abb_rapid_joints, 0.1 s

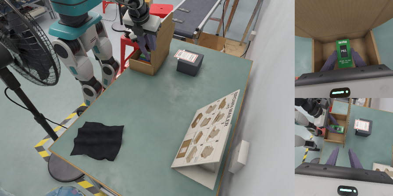R joints 100 44 -111 77 124 -66 -64, 549 -204 956, 1 43 -91, 100 -5 -1, 40. L joints 51 11 -87 91 22 -81 82, 484 -18 768, 50 -2 -87, -4 -100 0, 57. Torso joints 391. Base. Camera 813 -830 1390, -26 60 -75, 92 40 0
T_ROB_R: MoveAbsJ [99.8,44.4,-110.9,76.9,123.6,-66.3,-64.1], vmax, fine, tool0;
T_ROB_R: g_MoveTo 40.3;
T_ROB_L: MoveAbsJ [51.1,10.8,-86.9,91.2,21.9,-81.0,81.5], vmax, fine, tool0;
T_ROB_L: g_MoveTo 56.9;
Set_torso [391.1];
Set_base [0.0,0.0,0.0];

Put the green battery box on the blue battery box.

T_ROB_R: MoveAbsJ [99.7,44.3,-110.7,76.6,123.7,-66.6,-64.7], vmax, fine, tool0;
T_ROB_L: MoveAbsJ [51.0,10.7,-87.1,91.0,22.0,-81.0,81.4], vmax, fine, tool0;
T_ROB_L: g_MoveTo 75.9;
Set_base [0.2,-0.1,0.0];
